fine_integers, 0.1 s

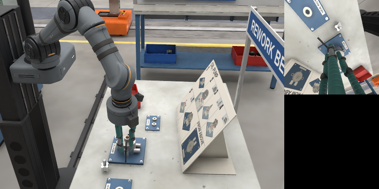R 461 -334 104, -2 14 -99, -98 -18 -1, 32. Camera 600 -1120 794, -8 85 -52, 100 9 -1
46103,-33381,10360,-23365,19510,1544,3209

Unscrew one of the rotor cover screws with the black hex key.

46195,-33330,9960,-23232,19959,1799,3208
